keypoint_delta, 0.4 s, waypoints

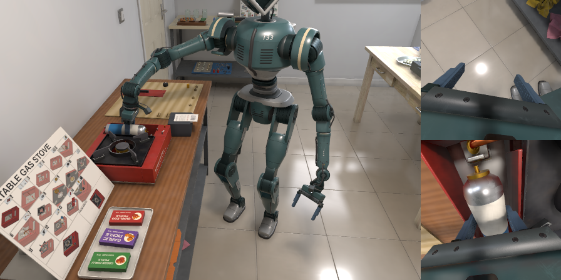R -376 743 1266, -17 99 2, -9 0 -100, 61. L 454 1150 1160, -41 84 -34, -61 2 79, 110. Base. Camera 1618, 0 53 85, 100 1 0

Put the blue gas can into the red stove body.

R501524500497500490499500510 L500499500 B500500500
